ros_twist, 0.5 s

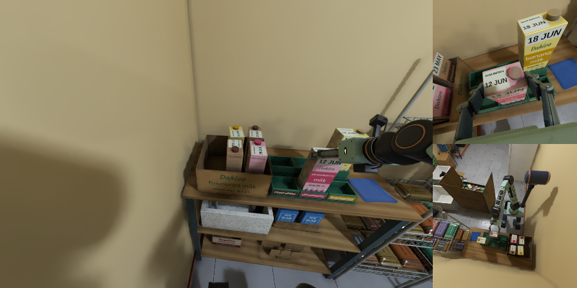R 440 -221 204, 71 -5 -71, -7 -100 0, 88. Base. Head 4 35. Camera 9 140 552, 81 5 -58, 6 -100 0

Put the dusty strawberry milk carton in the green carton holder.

twist: {linear: {x: 0.001, y: -0.001, z: -0.015}, angular: {x: 0.00, y: 0.00, z: 0.00}}
gripper: {position: 0.079}
cmd_vel: {linear: {x: 0.000, y: 0.000}, angular: {z: 0.000}}
head: {pan: 0.00, tilt: 0.00}
